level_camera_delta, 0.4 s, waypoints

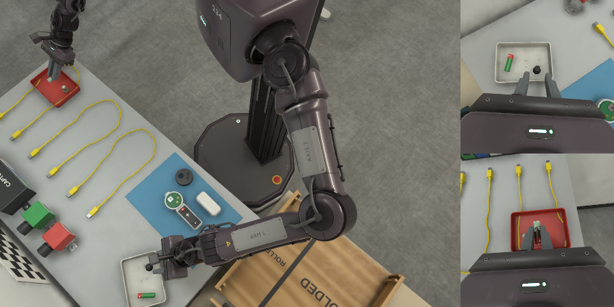R -609 1117 728, -43 77 -47, -74 0 67, 13. L -203 1116 97, -61 79 -9, -15 0 99, 32. Base. Camera 2033, 1 93 36, 100 -1 0

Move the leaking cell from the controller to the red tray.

R483510515500506501487 L501500500500500500500 B499501500
